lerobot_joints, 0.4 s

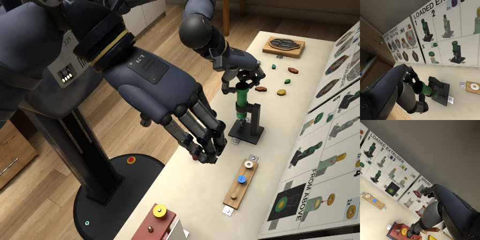R joints 106 40 -70 93 -105 97 -131, 578 -189 1194, 0 0 -100, 100 0 0, 96, tips 15 -12 123, 21 106 124, 4 106 125, -13 107 122, -28 104 102. L joints 100 31 -98 104 64 -100 111, 564 145 985, 1 0 -100, -76 -65 0, 21, tips 16 -20 107, 17 -69 108, 6 -43 74, -10 -40 66, -21 -39 59. Torso joints 651. Camera 736 -403 1489, -41 56 -72, 88 45 -15
{"right_j1.pos": 106.5, "right_j2.pos": 40.3, "right_j3.pos": -69.9, "right_j4.pos": 93.2, "right_j5.pos": -105.2, "right_j6.pos": 97.2, "right_j7.pos": -130.8, "right_grip.pos": 100, "right_thumb_x.pos": 14.9, "right_thumb_y.pos": -12.0, "right_thumb_z.pos": 123.1, "right_index_x.pos": 21.1, "right_index_y.pos": 105.6, "right_index_z.pos": 124.2, "right_middle_x.pos": 3.9, "right_middle_y.pos": 106.3, "right_middle_z.pos": 125.3, "right_ring_x.pos": -12.6, "right_ring_y.pos": 106.7, "right_ring_z.pos": 121.6, "right_little_x.pos": -28.2, "right_little_y.pos": 104.4, "right_little_z.pos": 102.2, "left_j1.pos": 100.4, "left_j2.pos": 30.8, "left_j3.pos": -97.9, "left_j4.pos": 103.8, "left_j5.pos": 63.6, "left_j6.pos": -99.7, "left_j7.pos": 111.5, "left_grip.pos": 21, "left_thumb_x.pos": 16.3, "left_thumb_y.pos": -20.4, "left_thumb_z.pos": 106.5, "left_index_x.pos": 16.9, "left_index_y.pos": -68.6, "left_index_z.pos": 108.5, "left_middle_x.pos": 6.4, "left_middle_y.pos": -43.2, "left_middle_z.pos": 74.4, "left_ring_x.pos": -10.0, "left_ring_y.pos": -39.9, "left_ring_z.pos": 66.5, "left_little_x.pos": -21.2, "left_little_y.pos": -38.8, "left_little_z.pos": 59.4, "t1.pos": 651.2}

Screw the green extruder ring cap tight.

{"right_j1.pos": 106.5, "right_j2.pos": 40.2, "right_j3.pos": -69.9, "right_j4.pos": 93.2, "right_j5.pos": -105.2, "right_j6.pos": 97.2, "right_j7.pos": -130.7, "right_grip.pos": 100, "right_thumb_x.pos": 14.9, "right_thumb_y.pos": -12.0, "right_thumb_z.pos": 123.1, "right_index_x.pos": 21.1, "right_index_y.pos": 105.6, "right_index_z.pos": 124.2, "right_middle_x.pos": 3.9, "right_middle_y.pos": 106.3, "right_middle_z.pos": 125.3, "right_ring_x.pos": -12.6, "right_ring_y.pos": 106.7, "right_ring_z.pos": 121.6, "right_little_x.pos": -28.2, "right_little_y.pos": 104.3, "right_little_z.pos": 102.2, "left_j1.pos": 100.7, "left_j2.pos": 35.8, "left_j3.pos": -98.0, "left_j4.pos": 108.1, "left_j5.pos": 61.2, "left_j6.pos": -90.6, "left_j7.pos": 98.0, "left_grip.pos": 3, "left_thumb_x.pos": 17.6, "left_thumb_y.pos": -34.7, "left_thumb_z.pos": 102.2, "left_index_x.pos": 19.6, "left_index_y.pos": -54.7, "left_index_z.pos": 101.1, "left_middle_x.pos": 6.4, "left_middle_y.pos": -43.3, "left_middle_z.pos": 69.9, "left_ring_x.pos": -10.0, "left_ring_y.pos": -39.9, "left_ring_z.pos": 61.7, "left_little_x.pos": -20.3, "left_little_y.pos": -39.7, "left_little_z.pos": 55.7, "t1.pos": 650.9}
